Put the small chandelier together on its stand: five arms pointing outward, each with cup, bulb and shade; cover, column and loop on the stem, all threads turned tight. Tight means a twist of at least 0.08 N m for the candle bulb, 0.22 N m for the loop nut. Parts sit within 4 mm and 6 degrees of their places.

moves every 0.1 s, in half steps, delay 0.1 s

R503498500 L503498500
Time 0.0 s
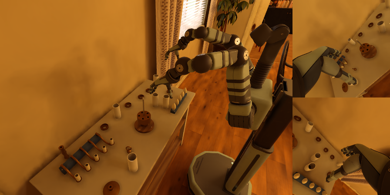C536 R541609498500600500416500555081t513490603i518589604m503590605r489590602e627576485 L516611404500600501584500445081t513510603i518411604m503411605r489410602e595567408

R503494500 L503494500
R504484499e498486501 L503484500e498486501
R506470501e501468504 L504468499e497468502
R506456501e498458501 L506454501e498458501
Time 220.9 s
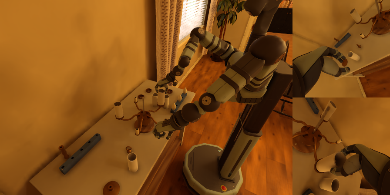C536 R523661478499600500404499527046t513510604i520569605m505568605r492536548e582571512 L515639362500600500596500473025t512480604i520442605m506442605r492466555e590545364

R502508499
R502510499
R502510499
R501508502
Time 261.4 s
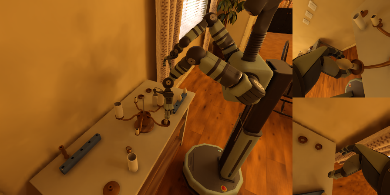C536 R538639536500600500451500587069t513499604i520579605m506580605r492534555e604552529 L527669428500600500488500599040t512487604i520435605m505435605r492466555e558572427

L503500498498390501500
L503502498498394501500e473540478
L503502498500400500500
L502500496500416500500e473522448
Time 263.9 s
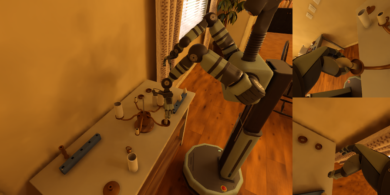C536 R539638536500600500451500587069t513499604i520579605m506580605r492534555e604552529 L528670429500600499498501600024t513479604i520441605m505443605r492466551e561571432

L500500500500612500500r500500498e513464478
L500498500500614500500
L499498498500614500500e502468459
L500500500503610500500i499511497r500499498
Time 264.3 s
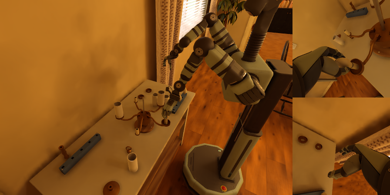C536 R538638536500600500451500587069t513499604i520579605m506580605r492534555e604553529 L527670429499600499573501568024t512479604i520442605m505443605r492466549e566563428

L500500500503600500500
L502500499500590500500e489480436
L502500499500584500500e487484422
L502500499500578500500r500499500
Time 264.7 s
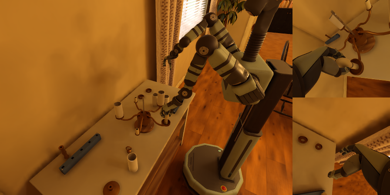C536 R538638536500600500451500587069t513499604i520579605m506580605r492534555e604552529 L527670429499600500600501504024t512479604i520442605m505443605r492465547e564557416

L502500499500576500500
L502500499499576498500
L503500500500580500500
L503500500500584500500
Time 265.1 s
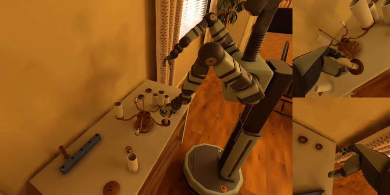C536 R538638536500600500451500587069t513499604i520579605m506580605r492534555e604552529 L527670429500600501587501451024t512479604i520442605m505443605r492464547e561557393

L504500502500592500500
L504500502498604501500
L504498502498612501500
L504498502500616500500
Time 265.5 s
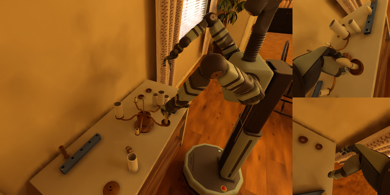C536 R538638536500600500451500587069t513499604i520579605m506580605r492534555e604552529 L527670429499600501534501406024t512479604i520442605m505443605r492464547e559563378

L504500502499616498500
L506500501499614498500m501507498
L506498501500614500500
L506498501500614500500
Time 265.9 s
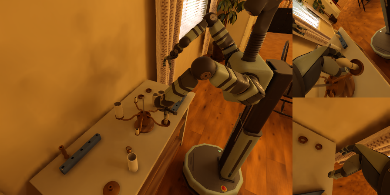C536 R538638536500600500451500587069t513499604i520579605m506580605r492534555e604552529 L527670429499600501453501412024t512479604i520442605m505443605r492464547e554568385

L506498501499608498500
L506500501499596498500
L507498500500568500500
L504498499500532500500
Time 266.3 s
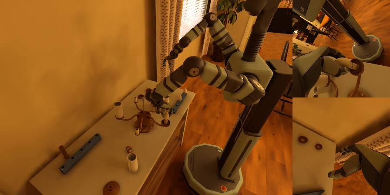C536 R538638536500600500451500587069t513499604i520579605m506580605r492534555e604552529 L527670429500600501405500468024t512479604i520442605m506443605r492464547e550575402

hold
L503498498500500500500
hold
L504498499t501490498i499505499m500504499
